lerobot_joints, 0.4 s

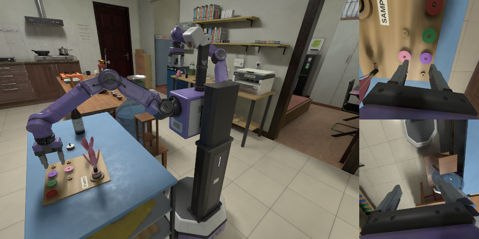R joints 154 20 66 73 21 -141 105, 414 -92 457, 0 0 -100, 0 100 0, 94. L joints 146 43 -71 75 43 -67 -79, 208 760 70, 0 0 -100, 16 99 0, 54. Torso joints 602. Base. Camera -617 675 604, 71 -56 -42, -61 -79 4
{"right_j1.pos": 154.0, "right_j2.pos": 19.5, "right_j3.pos": 65.5, "right_j4.pos": 73.0, "right_j5.pos": 21.3, "right_j6.pos": -141.3, "right_j7.pos": 105.1, "right_grip.pos": 100, "left_j1.pos": 145.7, "left_j2.pos": 42.8, "left_j3.pos": -70.6, "left_j4.pos": 75.2, "left_j5.pos": 42.9, "left_j6.pos": -67.4, "left_j7.pos": -79.3, "left_grip.pos": 57, "t1.pos": 601.6, "forward.pos": 0.0, "left.pos": 0.0, "turn_left.pos": 0.0}

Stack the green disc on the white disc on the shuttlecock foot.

{"right_j1.pos": 154.0, "right_j2.pos": 19.4, "right_j3.pos": 65.5, "right_j4.pos": 72.7, "right_j5.pos": 21.5, "right_j6.pos": -141.5, "right_j7.pos": 105.1, "right_grip.pos": 100, "left_j1.pos": 148.7, "left_j2.pos": 51.2, "left_j3.pos": -77.2, "left_j4.pos": 71.2, "left_j5.pos": 43.4, "left_j6.pos": -66.2, "left_j7.pos": -87.0, "left_grip.pos": 57, "t1.pos": 600.8, "forward.pos": -0.1, "left.pos": 0.0, "turn_left.pos": 0.0}
